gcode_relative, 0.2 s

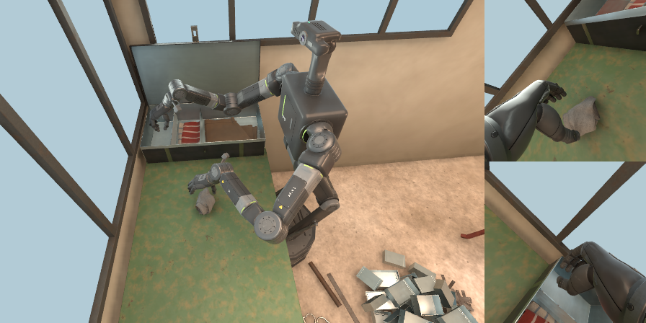R 631 -210 1064, 7 1 -100, 99 14 7, 17, tips 15 31 124, 21 63 125, 4 63 125, -13 63 122, -27 65 110. L 457 92 928, 0 0 -100, -91 42 0, 80, tips 15 1 124, 21 -94 125, 4 -94 125, -12 -95 122, -28 -94 107. Base. Camera 392 777 1933, -10 -63 -77, -99 16 0

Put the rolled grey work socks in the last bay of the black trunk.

T1 G91 G1 X0.3 Y-0.2 Z-0.2 A0.0 B0.0 C0.0 S17.3
T2 G91 G1 X-0.4 Y0.0 Z-1.1 A-0.1 B-0.1 C0.0 S84.3
T2 M100 (thumb) -0.1 3.1 0.0
T2 M100 (index) 0.0 -2.8 0.0
T2 M100 (middle) 0.0 -2.8 0.0
T2 M100 (ring) 0.0 -3.4 0.1
T2 M100 (little) 0.2 -1.7 -1.5
